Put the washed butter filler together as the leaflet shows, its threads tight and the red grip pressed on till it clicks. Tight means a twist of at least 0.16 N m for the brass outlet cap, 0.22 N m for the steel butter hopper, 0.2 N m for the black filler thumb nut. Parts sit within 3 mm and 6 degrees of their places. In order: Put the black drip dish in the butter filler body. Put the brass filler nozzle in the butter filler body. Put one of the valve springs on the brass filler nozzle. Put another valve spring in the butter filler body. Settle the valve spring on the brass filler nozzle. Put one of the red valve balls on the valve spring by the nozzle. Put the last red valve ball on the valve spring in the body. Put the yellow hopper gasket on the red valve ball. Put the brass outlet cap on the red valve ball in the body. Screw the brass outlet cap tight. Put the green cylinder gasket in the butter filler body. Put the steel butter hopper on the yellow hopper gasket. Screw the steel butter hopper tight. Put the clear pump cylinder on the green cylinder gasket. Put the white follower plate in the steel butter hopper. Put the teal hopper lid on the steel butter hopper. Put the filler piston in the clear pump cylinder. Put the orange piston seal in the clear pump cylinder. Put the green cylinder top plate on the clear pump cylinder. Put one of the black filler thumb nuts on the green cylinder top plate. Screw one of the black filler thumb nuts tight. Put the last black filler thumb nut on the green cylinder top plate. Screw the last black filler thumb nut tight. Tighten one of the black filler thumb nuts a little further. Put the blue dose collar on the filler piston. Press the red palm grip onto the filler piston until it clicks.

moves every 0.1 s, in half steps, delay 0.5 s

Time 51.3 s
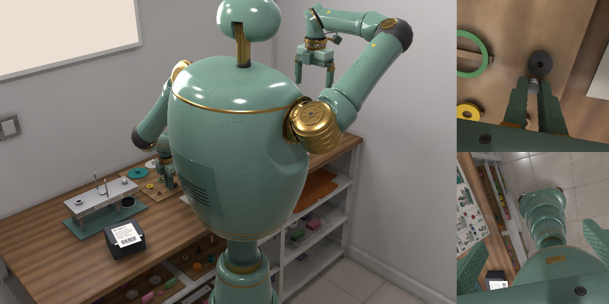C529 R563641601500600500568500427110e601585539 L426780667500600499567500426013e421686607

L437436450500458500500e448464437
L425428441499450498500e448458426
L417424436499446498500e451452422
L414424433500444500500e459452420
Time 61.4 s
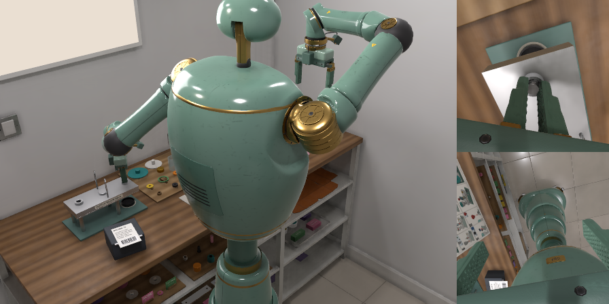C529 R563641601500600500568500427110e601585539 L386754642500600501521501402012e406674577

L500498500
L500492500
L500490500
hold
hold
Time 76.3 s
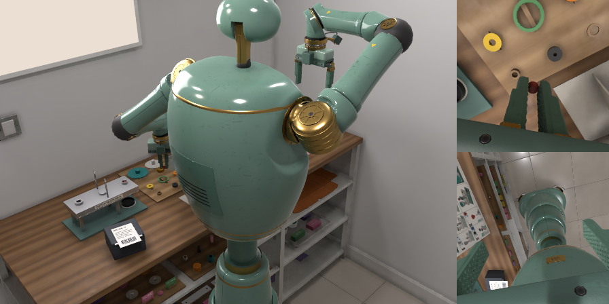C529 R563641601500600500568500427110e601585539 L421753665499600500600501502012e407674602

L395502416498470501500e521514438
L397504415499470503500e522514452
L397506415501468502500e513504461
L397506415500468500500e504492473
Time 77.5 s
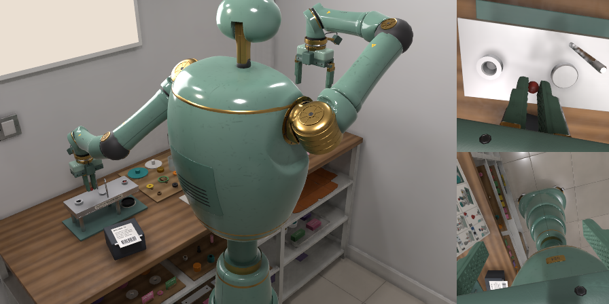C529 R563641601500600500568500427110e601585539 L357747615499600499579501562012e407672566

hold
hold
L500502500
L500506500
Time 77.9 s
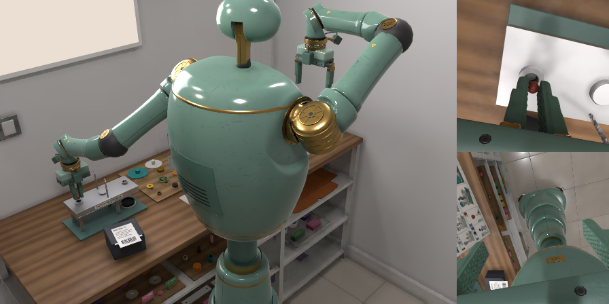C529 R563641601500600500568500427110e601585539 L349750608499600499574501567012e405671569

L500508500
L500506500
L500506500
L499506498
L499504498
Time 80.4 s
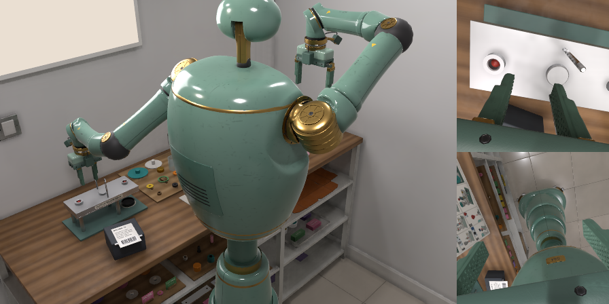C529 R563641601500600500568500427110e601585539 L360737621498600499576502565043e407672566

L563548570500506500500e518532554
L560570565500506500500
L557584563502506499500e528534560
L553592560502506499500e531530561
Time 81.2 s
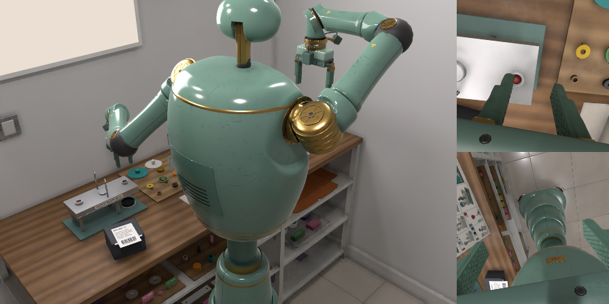C529 R563641601500600500568500427110e601585539 L388742652498600499581502558043e409679582

L528554530
L520538521
L511522512
L506508506
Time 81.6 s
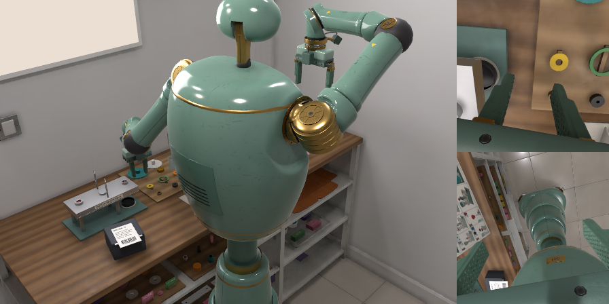C529 R563641601500600500568500427110e601585539 L399764665499600499584502555043e419686600

L500502500500502500500
hold
hold
hold
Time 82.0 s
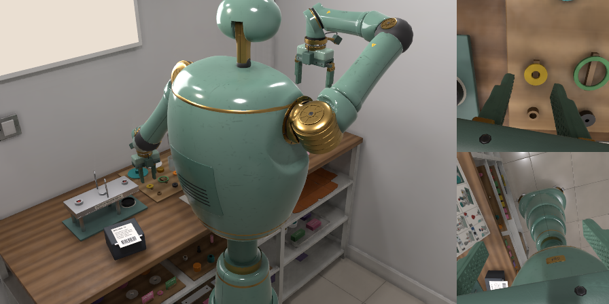C529 R563641601500600500568500427110e601585539 L404773670498600499584502554043e423688607

L500512500
L500524500
L500528500502498499500
L500526500
L500520500
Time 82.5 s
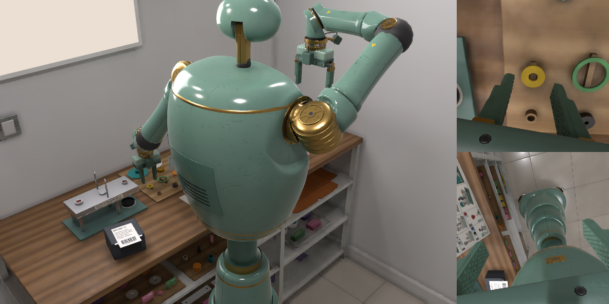C529 R563641601500600500568500427110e601585539 L404773671498600499585502553043e424688609

L500512500
L500506500
hold
hold
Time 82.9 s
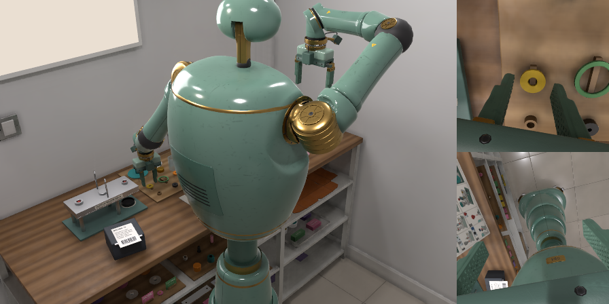C529 R563641601500600500568500427110e601585539 L404778671499600500585501553043e426688612

hold
L501498497500500500478
hold
hold
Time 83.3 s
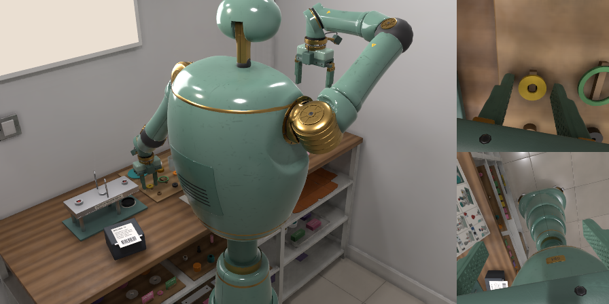C529 R563641601500600500568500427110e601585539 L404781671499600500585501553043e427688614

L500500500
L497490499
L494474494
L488454486500498500500
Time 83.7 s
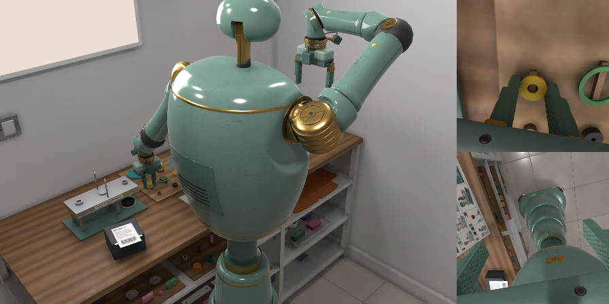C529 R563641601500600500568500427110e601585539 L404781670499600500585501553027e427688613

L480434476500496500500
L473418467499496498500
L467404461499496498500
L460396456499494498500
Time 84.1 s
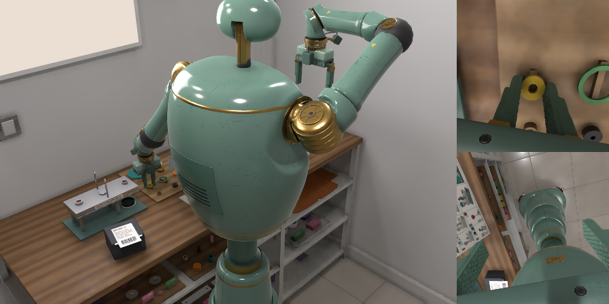C529 R563641601500600500568500427110e601585539 L404778670499600500585501553025e426688611

L457394450497494499500
L453400446497494499500e460466442
L446408438497494499500e466464441
L437424430
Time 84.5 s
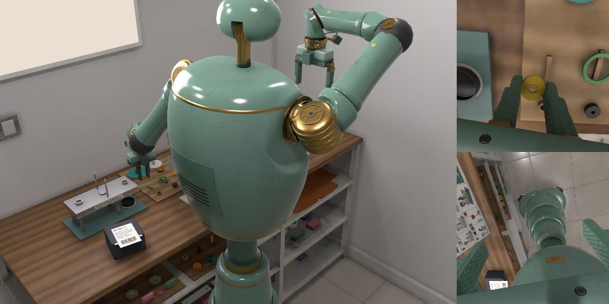C529 R563641601500600500568500427110e601585539 L399764665499600500583501555025e420687601

L431444424500496500500
L426468417500494500500
L420490411500494500500e496484447
L418510408500494500500e506496456
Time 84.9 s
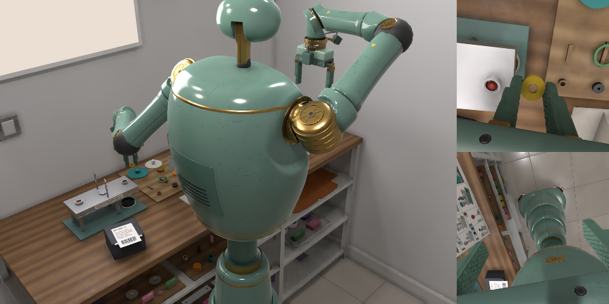C529 R563641601500600500568500427110e601585539 L389740653499600500580501560025e409678584

L419528410498494501500e510502467
L424540414498494501500
L428554421499494503500
L437558430501494502500
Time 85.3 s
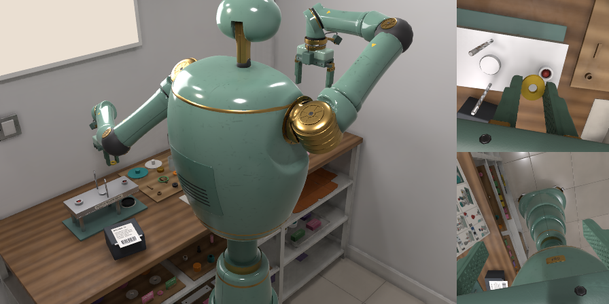C529 R563641601500600500568500427110e601585539 L373732636499600500578501562025e405672571

L451554443
L465546460499498503500
L480538479
L491524491
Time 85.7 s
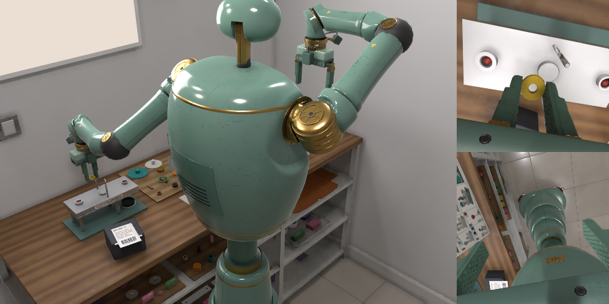C529 R563641601500600500568500427110e601585539 L359738619500600499576501565025e407672567

hold
L500502500
hold
hold
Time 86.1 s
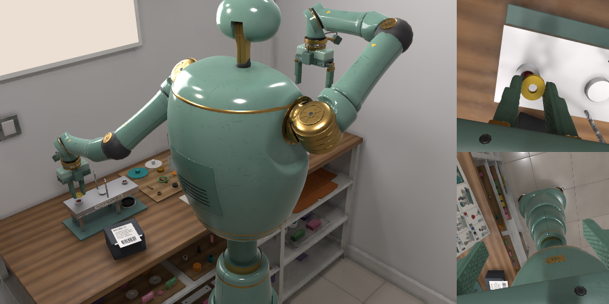C529 R563641601500600500568500427110e601585539 L349750608499600499574501567025e407674570

L500502500
L500506500
L500506500
L500506500
L500504500
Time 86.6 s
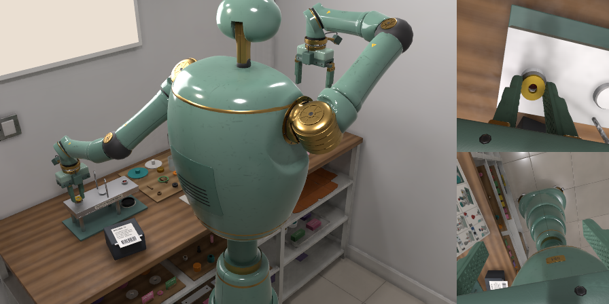C529 R563641601500600500568500427110e601585539 L349751607499600499574502567025e407674571

L500504500
hold
hold
hold
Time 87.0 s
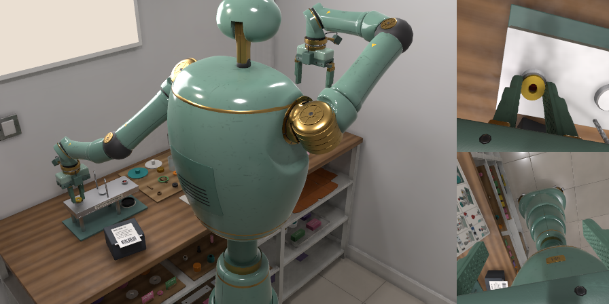C529 R563641601500600500568500427110e601585539 L349753607499600499574502567025e407675571

L500500500500498500520
hold
L500500500500500500500
hold
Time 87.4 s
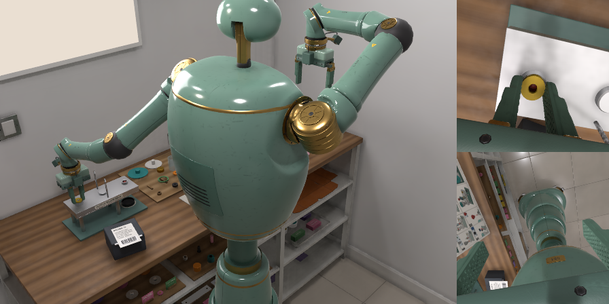C529 R563641601500600500568500427110e601585539 L349753608499600499574502567025e407675572

L503490501
L505470504
L508446511
L516426525
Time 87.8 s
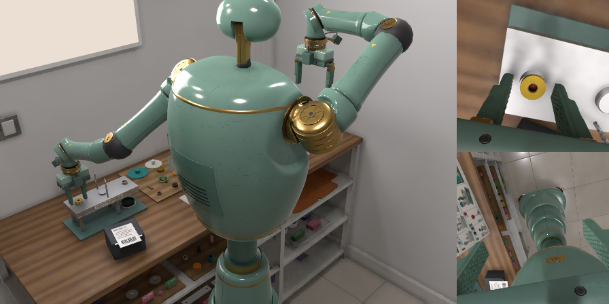C529 R563641601500600500568500427110e601585539 L349753608499600499574502568045e407675572

L526416540e492482481
L537418555e496494497
L544432569e498506517
L554454587e496506534
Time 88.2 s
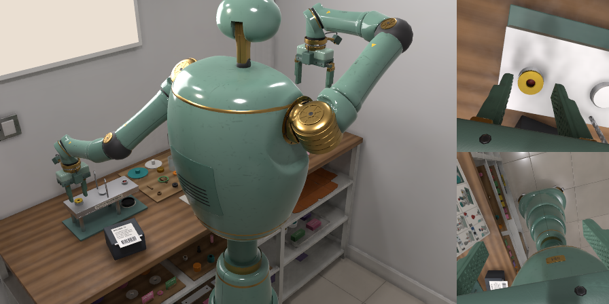C529 R563641601500600500568500427110e601585539 L350747609498600499574502567045e407673569

L563476600e492506548
L570494608e494508560
L572506611e500512571
L572512611e503512578
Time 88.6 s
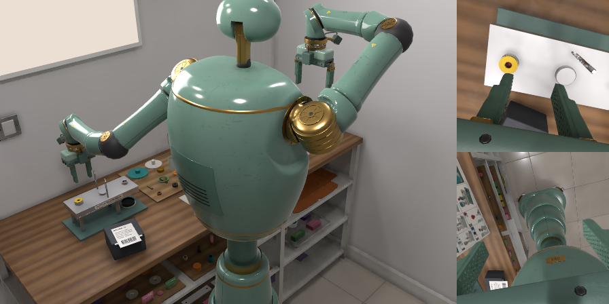C529 R563641601500600500568500427110e601585539 L355732618498600499574502568045e406671566

L573516609e508514582
L573518609
L563518600e511500583
L556516586
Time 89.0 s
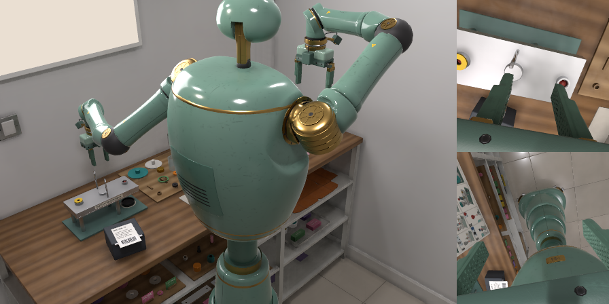C529 R563641601500600500568500427110e601585539 L371729643498600499574502568045e405673579

L542512566
L529508546
L517504527
hold
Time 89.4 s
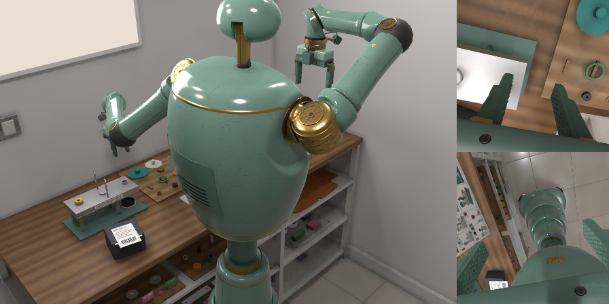C529 R563641601500600500568500427110e601585539 L384733663499600499574502568045e406675593

L503500501
hold
hold
hold
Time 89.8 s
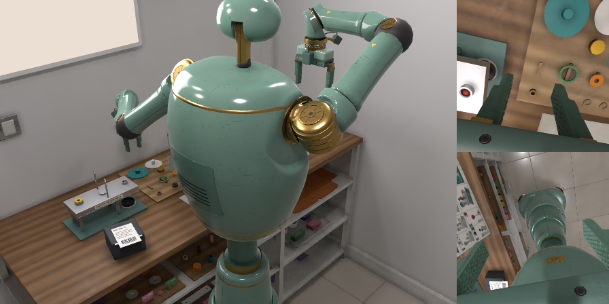C529 R563641601500600500568500427110e601585539 L392736676498600499574502568045e409675607

hold
R500506500e500508500 L499506498e497502499
R500520500e501520502 L499520498e492510498
R500534500e503536501 L500534500e488520499
R502546499e504544503 L500544500e491528500
R502552499e506548503 L500550500e494532501
R500550500e506546503 L500548500e494532501
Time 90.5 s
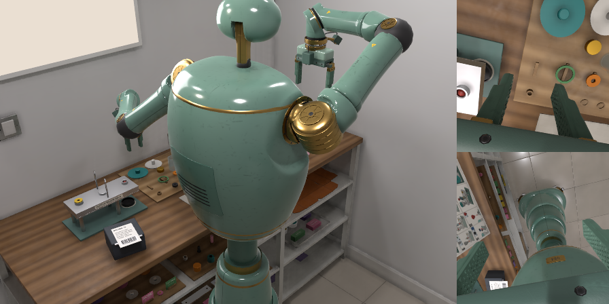C529 R563642601500600500568500427110e601585539 L392736677499600499574501567045e409675607

R499544498e504544503 L500544500e496532500
R499540498e504542503 L499540498e496532500
R502540499e504540503 L499540498e496532500
R502540499e504540503 L500540500e496532500
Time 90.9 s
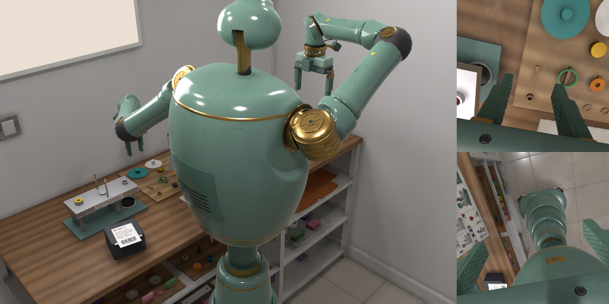C529 R563650601500600500568500427110e602594539 L392744677499600499574502567045e408681607

R500538500e504542503 L500538500e496532502
R500538500e505542504 L500538500e496532502
R499540498e504540503 L500538500e496530502
R499540498e504540503 L502540499e496528500
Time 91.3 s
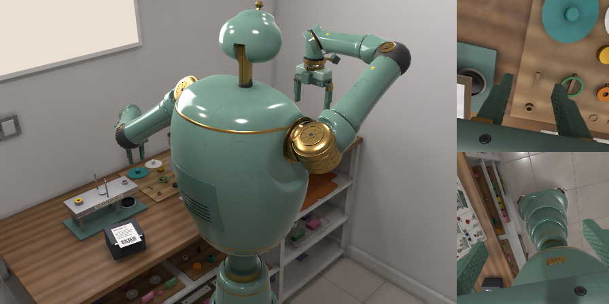C529 R563660601500600500568500427110e603603540 L392754676499600499574502567045e407687607

R499536498e504540503 L502538499e494526501
R500528500e503536501 L500530500e491522500
R500514500e500522500 L500514500e491508500
Le496498500
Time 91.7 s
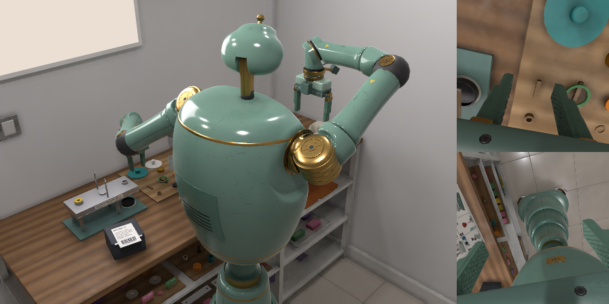C529 R563668601500600500568500427110e604612541 L392762677499600499574502567045e406694608

hold
hold
hold
L501500502500498500500
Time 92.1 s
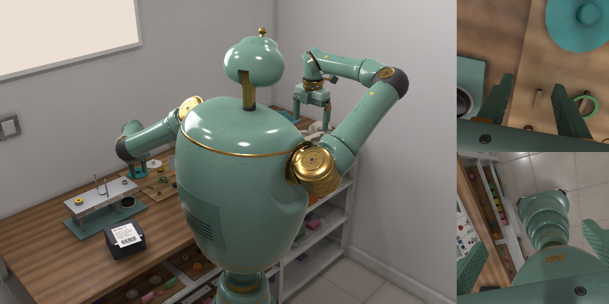C529 R563675601500600500568500427110e604618541 L392769677499600499574502567045e405698608

L509502513500492500500
R499500498 L520504528500484500500
L530504547500474500500
L541506562500466500500
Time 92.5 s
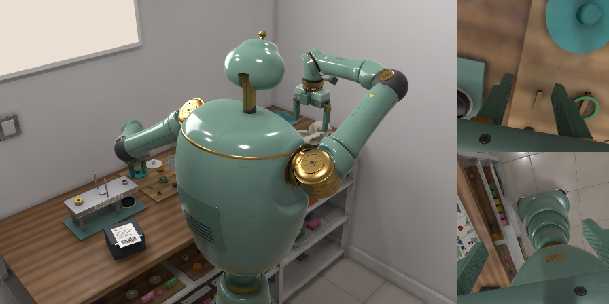C529 R563675601500600500568500427110e604619541 L392770676499600499574501567045e404698608

L550508575500460500500
L553508581500456500500
L548504576500458500500
L541502562502466499500
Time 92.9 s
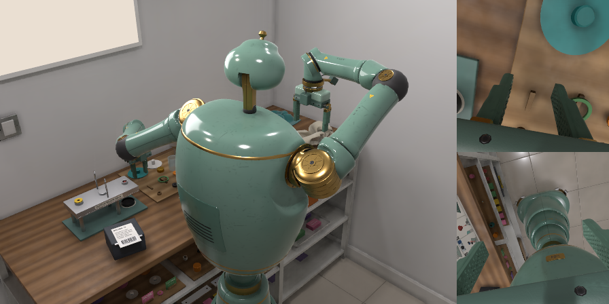C529 R563675601500600500568500427110e604619541 L395770681499600499568501573045e406698614

L528502544503478501500
L518502529
L509500516
hold
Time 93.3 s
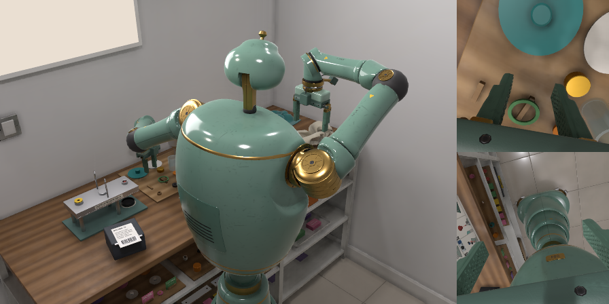C529 R563675601500600500568500427110e604619541 L405772697499600499543502590045e416698631

L500500500500500500500
hold
hold
L502514499
